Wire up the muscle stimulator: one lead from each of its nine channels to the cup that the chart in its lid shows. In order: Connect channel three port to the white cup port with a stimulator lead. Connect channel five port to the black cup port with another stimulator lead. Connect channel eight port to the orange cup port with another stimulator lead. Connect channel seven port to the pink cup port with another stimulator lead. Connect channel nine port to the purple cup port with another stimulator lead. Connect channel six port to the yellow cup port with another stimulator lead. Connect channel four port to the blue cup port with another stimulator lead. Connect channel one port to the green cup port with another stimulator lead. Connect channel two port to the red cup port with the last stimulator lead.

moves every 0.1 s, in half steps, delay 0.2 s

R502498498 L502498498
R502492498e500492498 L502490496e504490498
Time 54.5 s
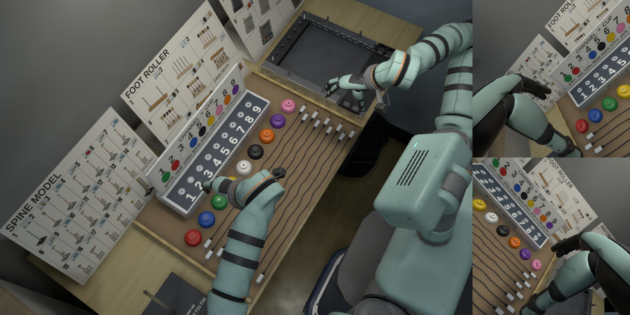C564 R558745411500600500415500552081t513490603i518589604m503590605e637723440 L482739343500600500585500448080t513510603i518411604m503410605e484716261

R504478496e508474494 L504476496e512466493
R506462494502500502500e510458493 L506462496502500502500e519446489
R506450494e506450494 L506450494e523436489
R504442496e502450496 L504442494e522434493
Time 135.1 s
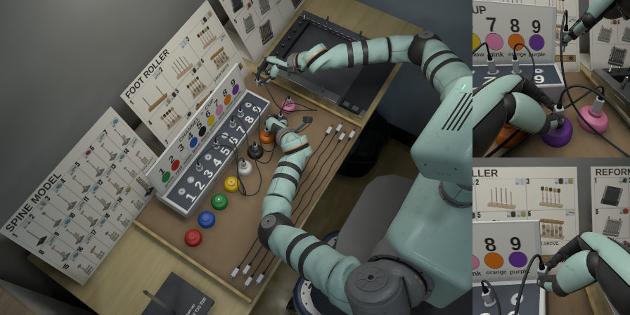C564 R503783458438570464447496585003t512528604i513548605m506538553e616743450 L519804435529567569592501460000t514468604i514450605m505462552e510756327

L500496498
Le498494504
L502498498
hold
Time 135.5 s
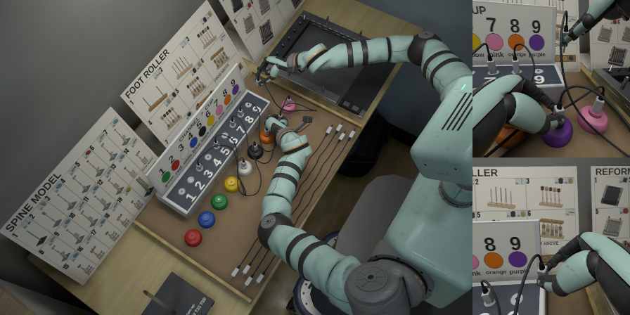C564 R503784458438570464447496585003t512528604i513548605m506538553e615743450 L519804435529567568592500460000t513468604i514450605m505462552e510756327

hold
R491498485
R479500471
R468502458498500502500
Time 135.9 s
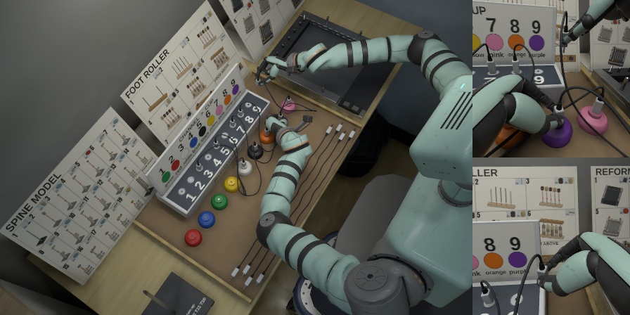C564 R503784458438570464447496585003t512528604i513548605m506538553e616743450 L519804435529567568592500460000t513468604i514450605m505462552e509755327

R462508452
R474522465498500500500
R491532483496500500500
R498530494
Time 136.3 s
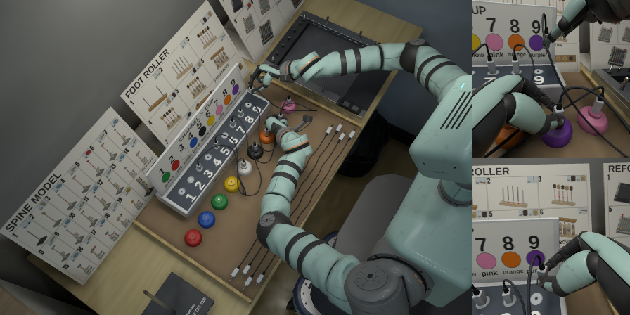C564 R496785450438569463447497585003t512528604i513548605m506538553e610749446 L519804435529567568592500460000t513468604i514450605m505462552e509755327

R500520498
R502510498
hold
hold
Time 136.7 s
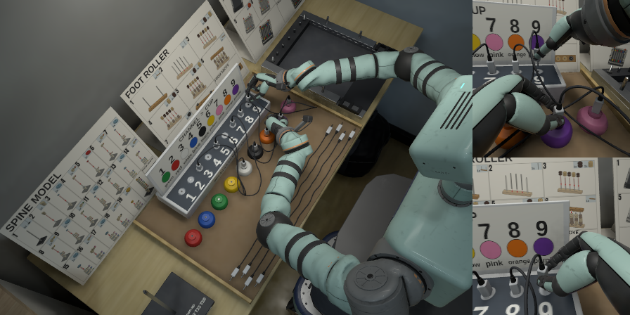C564 R495792448438568462447498585003t512528604i513548605m506538553e608752444 L519804435529567568592500460000t513468604i514450605m505462552e509755327

R500496498
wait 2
R500498498498500500500
R500502498496500500500
R500506498
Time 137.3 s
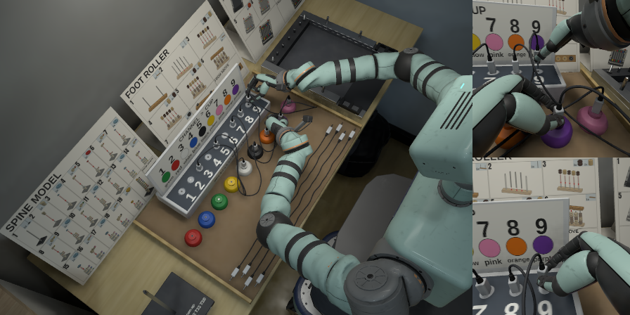C564 R495792448438568462447499585003t512528604i513548605m506538553e608753444 L519804435529567568592500460000t513468604i514450605m505462552e509755327

R500510498
R500510496
R502506496e496498500
R502502498
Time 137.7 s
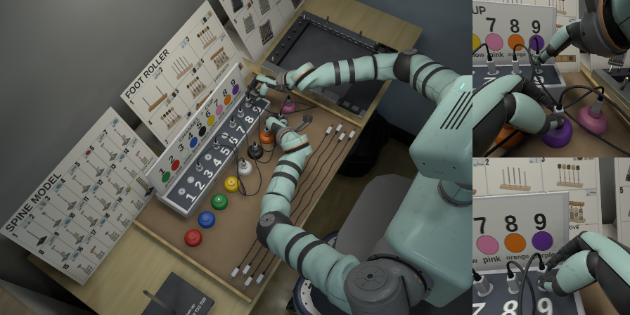C564 R495795448438568461447500585003t512528604i513548605m506538553e608753443 L519804435529567568592500460000t513468604i514450605m505462552e509755327

Rt501508498i501493498
Rt501510497i501491497
Rt502512496i502490496
R500500496t502515494i503486494
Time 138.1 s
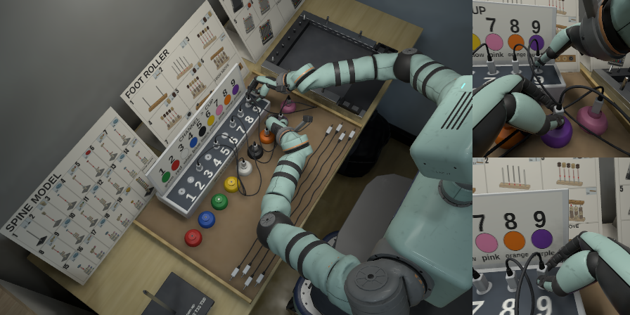C564 R495795448438568461447500585002t512528604i513548605m506538553e608753443 L519804435529567568592500460000t513468604i514450605m505462552e510755327

R500502496502500500500t503523490i504478489
R500504496t503524489i504477488
R500508496502500500500i503476488
R500512498m500500499
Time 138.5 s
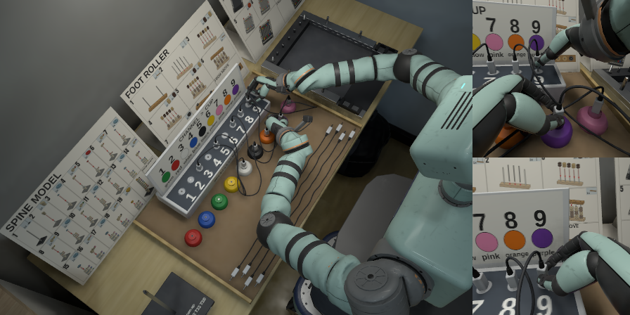C564 R495796448438568461447499585001t513530603i515548605m506538553e608753443 L519804435530567568592500460000t513468604i514450605m505462552e510755327

R500512498
R500516496
R500518496
R500518498 L498500498
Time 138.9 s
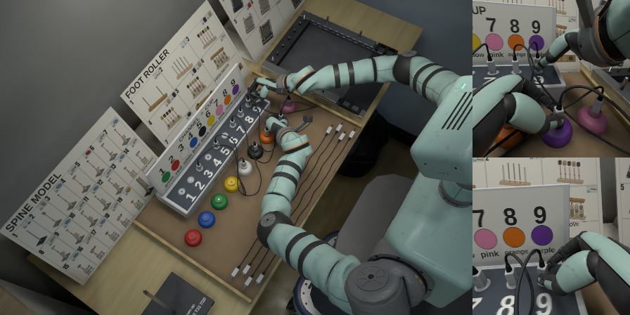C564 R495797448437568462447498585000t514530603i514548605m506538553e607754442 L519804435530567568592500460000t513468604i514450605m505462552e510755327

R498512496500500500500
hold
R500502496
R500494496
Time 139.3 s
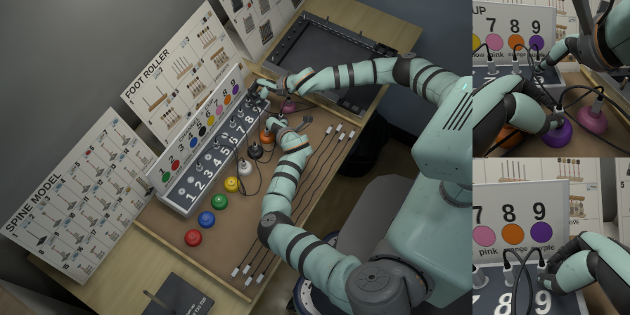C564 R495799448437567462447498585000t514530603i514548605m506538552e607755442 L519804435530567568592500460000t513468604i514450605m505462552e510755327

R498494496t501522490
R500496496
hold
hold
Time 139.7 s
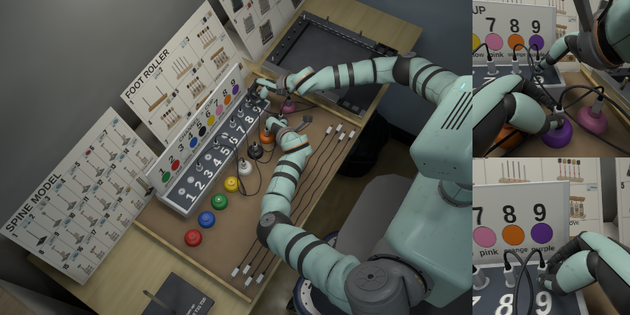C564 R495798448437568462447498585000t513530603i514549605m506538552e607755442 L519804435530567568592500460000t513468604i514450605m505462552e510755327

R500496496t502517493i503480491
Rt501506498i501493498 L500498498t502483493i503519492m500500502
R500494498t500499500i500501500 L500496498t501498498i500505498m500501504
Rt500499500 Lt500508500i499495500m500501508
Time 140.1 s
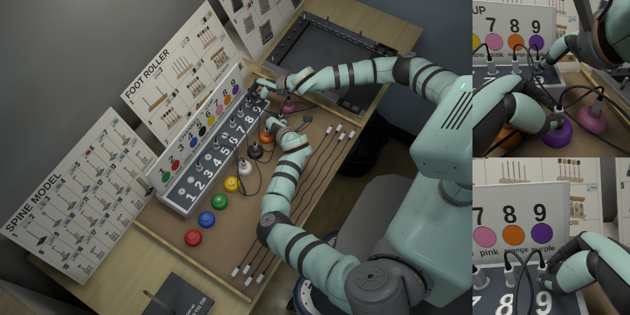C564 R495798448437568462447498585000t512530603i514549605m506538552e608755442 L519804435530567568592500460000t513468604i514450605m505462552e509755327

R500494496t500498500i499502500 L500496496t501510500i500493500m500501505
R502492498i500502500 L500494494t501510501i500492500m500500504
R506490500t501495500i500506500m500500501 L497488488t500505500i500496500m500500504
R512486503t501495501i500505500m500500502 L493480480498500500500t500501500m500500504
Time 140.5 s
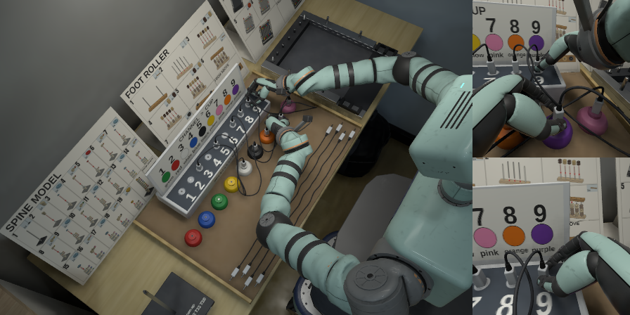C564 R495798448437568462447499585004t512528603i514551606m506538552e608755442 L519803435530567568592500460008t513476604i513445605m506464559e509755327

R518480507506498494500i499504500m500498506 L492460470492500504500i500501500m499499505
R522474509513496487500m500499507 L492436464486502507500m500499502e457464484
R524460507517496481500m500499506 L500418466479502511500m500500499e456446498
R526450501519494477500m500500502 L504410464473504515500e462438506
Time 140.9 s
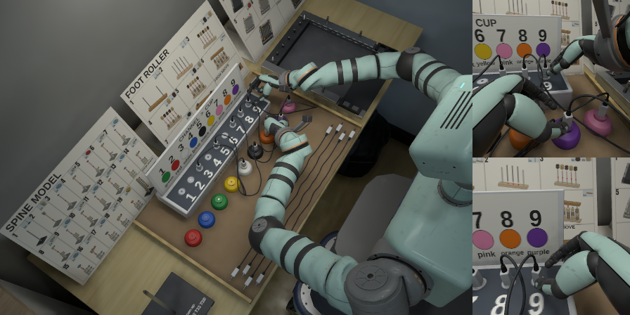C564 R498795450440571463446497584011t513523604i513556606m506537556e610753444 L517797430528570565592500460013t513478604i513443605m505463564e505754324

R526446497521492477500m499500502 L497426444471504517500e460446494
R528444491523492475500 L486452423469504516500e459456476
R537456482523494475500m500500502 L477480409469504514500e462468462
R547472474523494475500 L471498402469504514500e464474456
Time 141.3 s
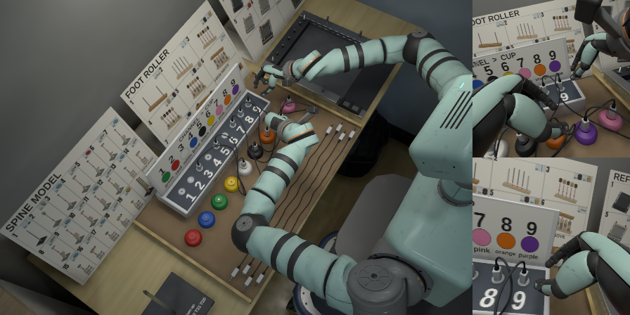C564 R504785451454585473441494581011t513522604i513557606m505536560e612742450 L516782419521584550591503458012t513478604i513444605m505464562e495742322

R554490469521492475500 L471508402469504516500e468476454
R554502469521492475500 L471510402469504516500e472478454
R554510469523492475500 L471510402469502516500e474476455
R554514467523494475500 L469512400469502516500
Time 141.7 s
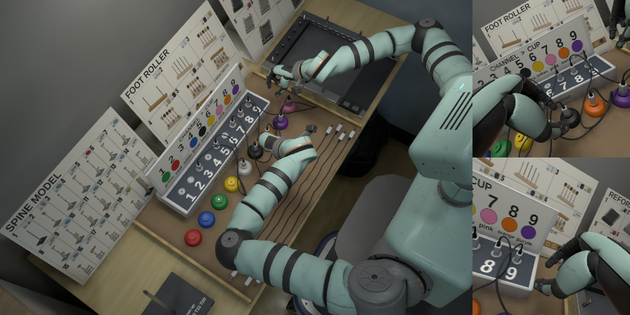C564 R515781446471595487436491576011t513522604i513557606m506536562e615734453 L510782398511595529589504455012t513478604i513444605m505464562e487736312

R554516467521494473500 L469512402469502516500
R554518467521494473500 L471514402467504516500
R552518467523494475500e490502499 L469516402467504516500
R552520467523492475500 L469518402469502516500
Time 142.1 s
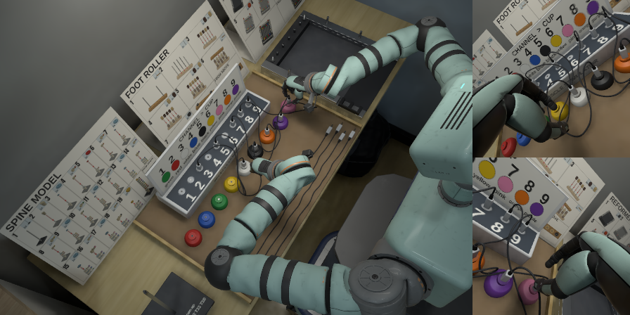C564 R528785440490599503431491571011t513522604i513557606m506536562e616733453 L502785376499600508588505452012t513478604i513444605m505464562e482732301

R552522467521494475500 L471520402469502516500e490482459
R552524467521494475500 L471522402469502514500
R552524469523494473500 L471522404469502514500
R552526469523494473500 L471524404469502516500
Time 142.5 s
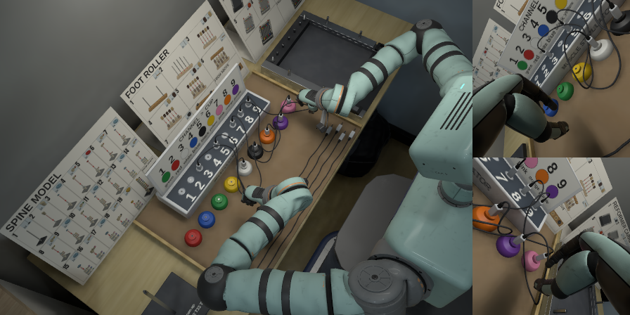C564 R540790434507598520426492566011t513522604i513557606m506536562e615735453 L495790354487598485586504448012t513478604i513444605m505464562e479728290

R550528469521494475500 L469526402469502516500
R548530468521494475500 L471526402469502516500
R541532474523494475500 L473528408469504516500
R529532481523494477500e481544475 L476530421471504517500e503508474
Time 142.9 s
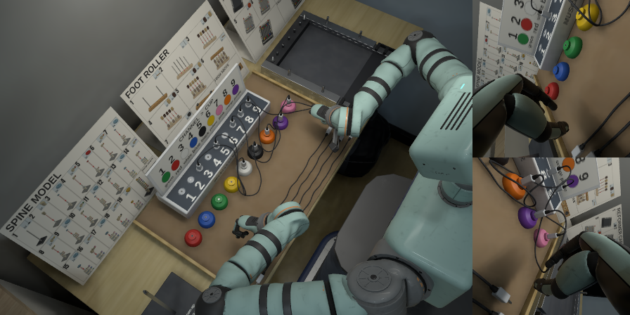C564 R551796428524590537421495561011t513522604i513557606m506536562e612742450 L488795332475590465584502446012t513478604i513444605m505464562e479727279

R515526489519494479500 L487530451475502515500e504516502
R504518494515496485500 L497526484479500511500
R500510498508498492500 L502514498
hold
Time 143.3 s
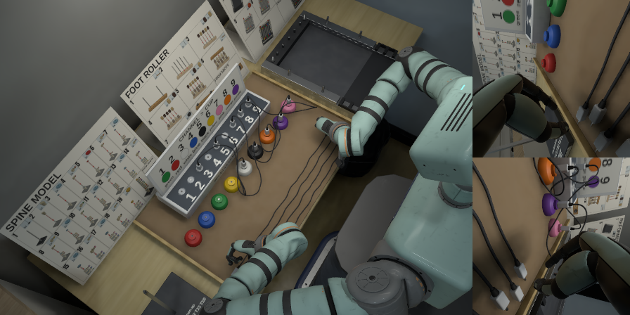C564 R557802425535578552418499557011t513522604i513557606m506536562e609751445 L483802317464578448583500444012t513478604i513444605m505464562e480730274

hold
hold
hold
hold
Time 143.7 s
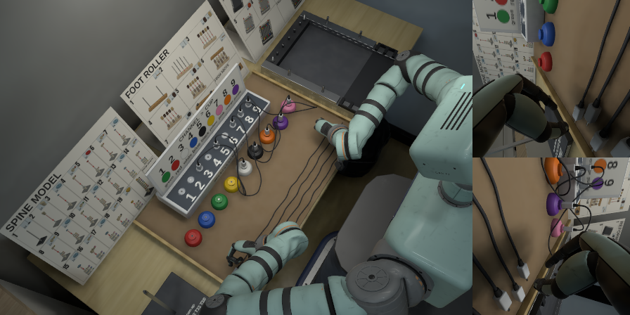C564 R557803426537576554417500557011t513522604i513557606m506536562e608753443 L483803317463576446583500444012t513478604i513444605m505464562e480732276

R502498500 L502498502
hold
R502496500
R502496500
hold
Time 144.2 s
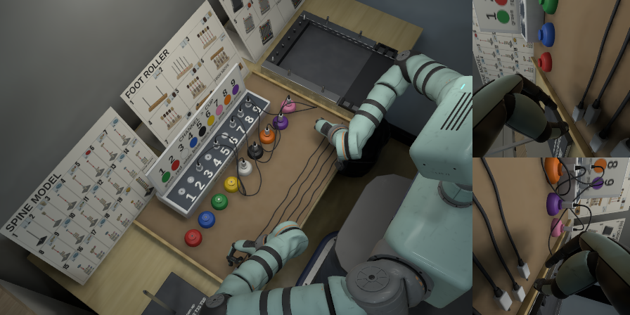C564 R557803426537576554418500557011t513522604i513557606m506536562e608753443 L483803318464576446583500444012t513478604i513444605m505464562e480732276

R502498498 L500500498498502502500
R502508502502498496500 L498510498496502504500
R502522504506494494500 L496520496494502504500
R502528502508492494500 L496526496492504506500
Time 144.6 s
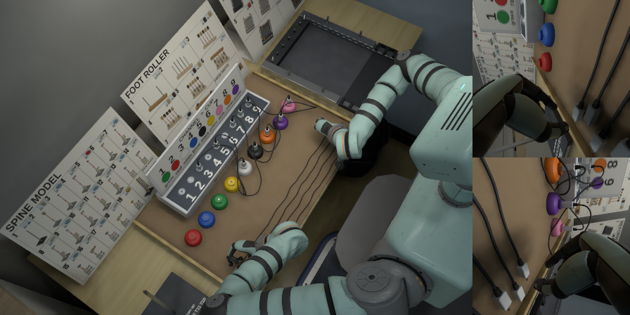C564 R557803426537576554418500557011t513522604i513557606m506536562e609753443 L483803318463575446582500443012t513478604i513444605m505464562e480732276

R502530502508494496500 L498530498494506506500
R502524500504498498500 L500522498
R502514498 L502512498498500500500
L502504498
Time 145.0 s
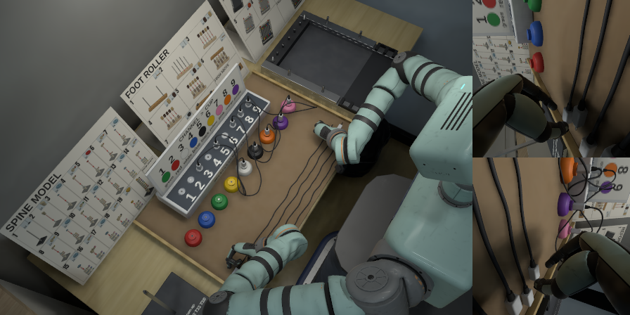C564 R557809427537571560415500553011t513522604i513557606m506536562e607754442 L482810317459571443581500441012t513478604i513444605m505464562e481737278

hold
hold
hold
Ri500498500 Lt501501501i500499500
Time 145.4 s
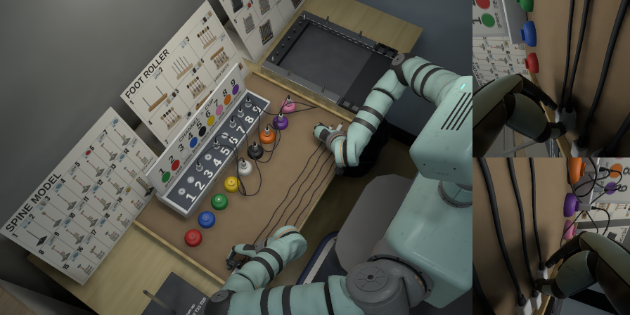C564 R557812427537571560415500553011t513522604i513557606m506536562e606755442 L482811317459570442581499441012t512478604i513444605m505464562e482738279

Rt499505500i500494500 L502498498t501496500i500504500
R502498498i500494500 L502500498
R504500498t500505500i501493500 L504500498t501495500
Rt500504500i501493500 Lt500496500i500504500
R502498498t501504500i501493500 L502498498i500504500
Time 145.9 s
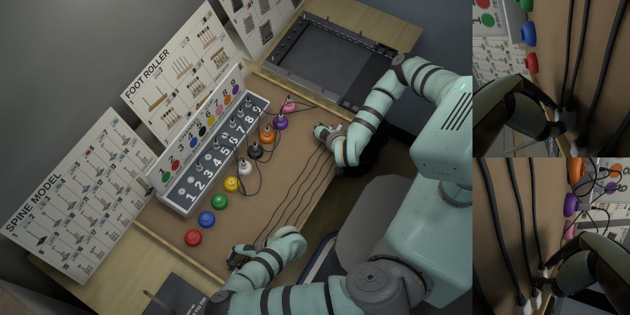C564 R557812427537571560415500553006t512525604i513553606m506536562e606755442 L482812317459570442581499441008t512476604i513446605m505464562e482738279

R504498498t500501500i500496499 L502500498t501496500i500504500
R504498498t501507498i502491496m500500499 L502498498t501496500i500504500
R502496498t501512495i502485493m500500497 L502494498502500500500t501500500i500501500
R500486498492500506500t501510497i502490496 L502488500508500496500t501494498i501507498m500500499
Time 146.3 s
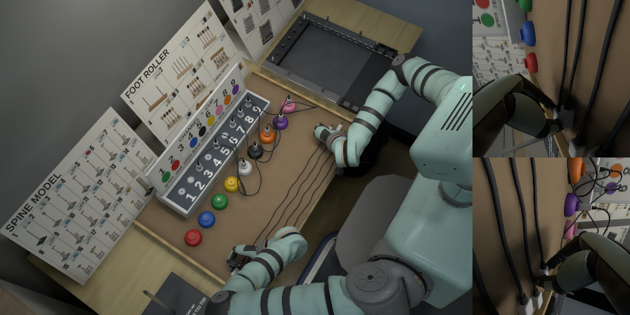C564 R557812427537571560415500553003t512528605i513549607m506536562e606755442 L482812317459570442581499441003t512473604i513450605m505464562e482738279

R496474498485502511500t501508497i501493497m500500497e499468522 L502478502516498493500t502489496i502511495m500500497
R488458497479504517500i501494498m500500497 L502464508525496487500t501493498i501507498e487456477
R476448497473504521500t501508498 L499454516531494484500t501493498i501507498m500500497e487446471
R454446496473504523500m500500497 L498452532533494484500m500500497e491450478
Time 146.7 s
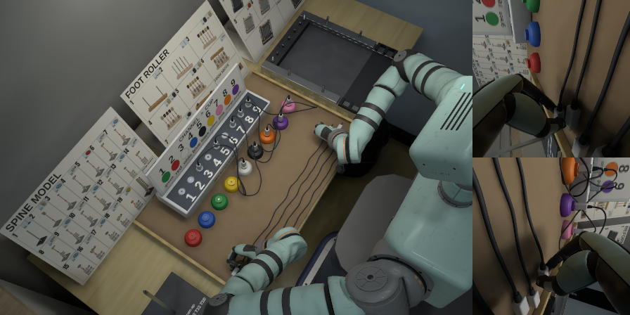C564 R557809426535576556415500553002t512528604i513547606m506536559e607752444 L483810317461575447581501442001t512471604i513451605m505464561e481736276

R434450493473504523500 L495456550531496484500
R428452492471504522500 L495460560531496482500m500500497
R426454492471506524500i501492497m500501498 L495462562533494482500t501492498i501508497
R426454492473506525500t502510497i502490496 L495460562533494484500t501490497i502509497m500500497
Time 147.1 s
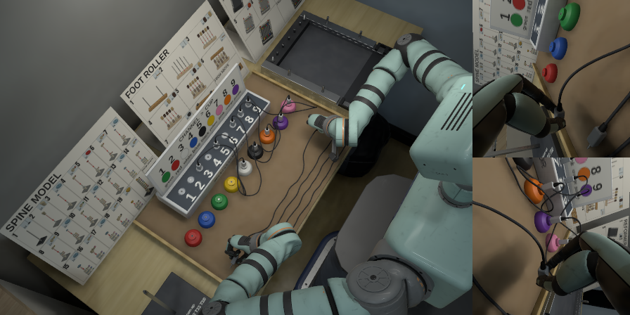C564 R546799425522590537417497556002t512528604i513548606m506537556e605742449 L482801325473590465584504445001t512471604i513451605m506464558e479725272

R428454490473504523500t502511496i502488495m500501498 L497460562533496484500t501489497i502511496
R426456492471504522500t501513495i502487495 L497464562533496484500t501487496i502512496m500500498
R424460494471504524500t501515495i502486495 L497466564533496484500t502486495i502514494m500499498
R422466496473504525500t502516495i503485494 L497470566533496484500t502484494i502515493e497492510
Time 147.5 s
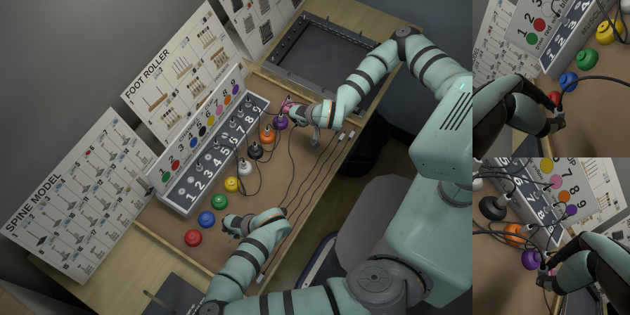C564 R529790422507598516420496560002t513528604i514547605m506538554e601737450 L481793340487598488587505450001t512471604i514452605m506463555e478720271

R420472496473504525500 L497474566533496484500
R420480496471504524500i503484493 L499478566533496484500i503515494
R420484498471504524500e475510487 L500482568533494482500
R418488500473504525500e471512484 L500486568533494482500
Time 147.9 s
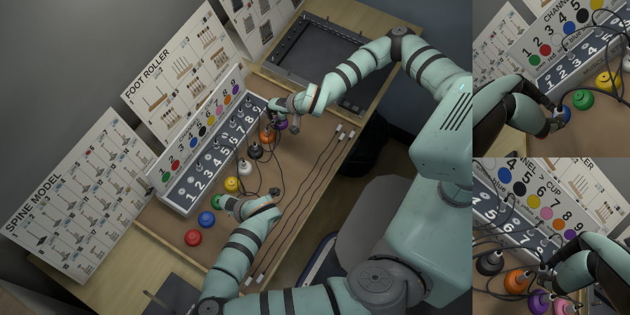C564 R511782421490599494423496564001t512529604i515548606m506538553e597736449 L481787355500599512589506454001t511471604i513452605m506462553e478719273

R418490500473506525500 L500490568533494484500
R418492500473506525500 L499498562533494484500
R424498500473504525500t504516494 L497508552533496484500t505485495
R442512503473504527500 L496524534535496484500
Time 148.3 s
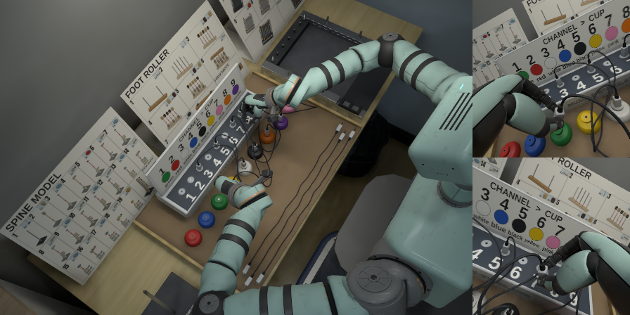C564 R491779420472592473426497567001t511529604i516547606m506538553e590739445 L481784372512592536591504460000t510470604i515452605m506462553e478723277

R462528504473506525500 L495534514533494484500
R482532505477506521500 L496532502527494487500e517550479
R496526504481504515500t505515494 L496524498520496491500
R502516504489502509500 L500514498512498495500t505488496i500513495
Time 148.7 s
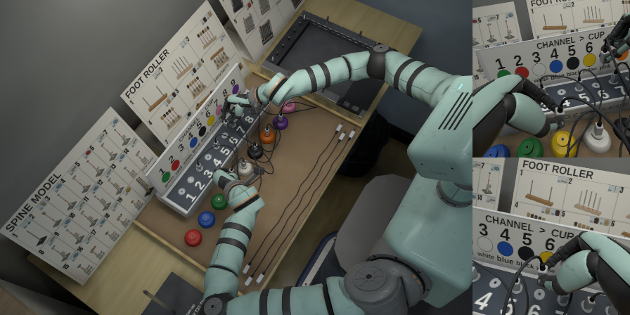C564 R477782420456578456429499570001t512529604i516547606m506538553e586746440 L480788381522579558593501463000t511470604i515452605m506462553e481735276

Rt505510497i500489496m500500499 Lt504492498i499508497
Rt504507498i499493497 Lt504494499i499507498
R502498498 Li501507498
Rt502507498i500493498m500500501 Lt502493498
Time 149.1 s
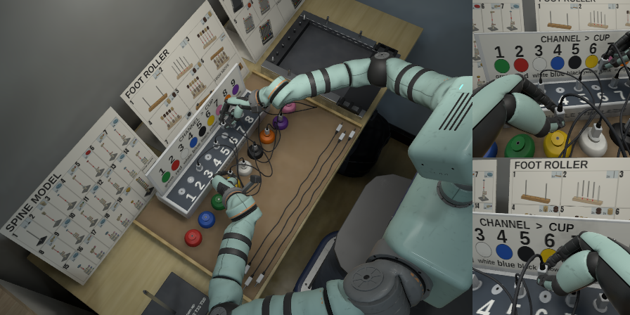C564 R476785421450571450430500571001t513529604i515547606m506538553e588750438 L479791381524571566594500465001t512471604i513451605m506462553e483740273

Lm500500501
hold
hold
R502514498504500502500 L502514498504500500500
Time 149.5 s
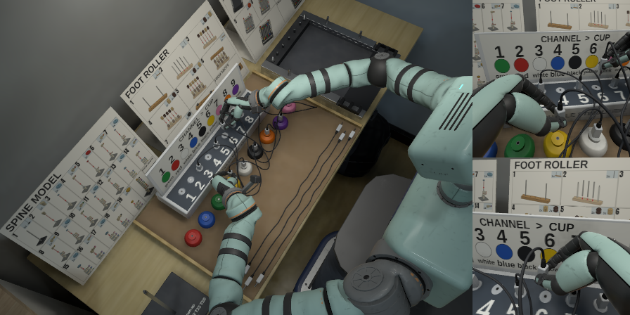C564 R475785421450571450430500571002t515528604i513548606m506538553e588750438 L479791381524571566594500465002t514471605i513451605m506462553e483740273

R502530498510500507500t499507498 L502528498508500500500t500493498
R504530498512500509500 L502528498508500502500
R504522498512500509500 L500524498506500502500
R502512498 L502512500
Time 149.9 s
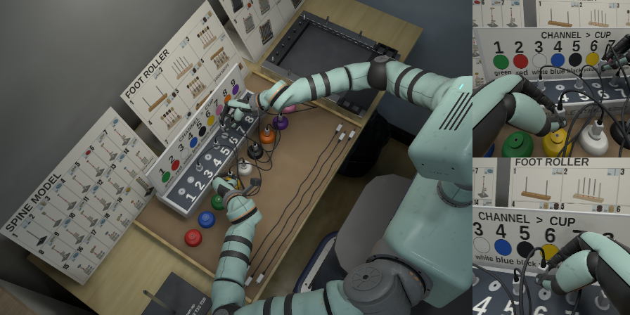C564 R475789421448571453430496571002t515528604i513548606m506538553e588753436 L479795381524569568594501465002t514471605i513451605m506463553e484744273

hold
hold
L502498498
hold
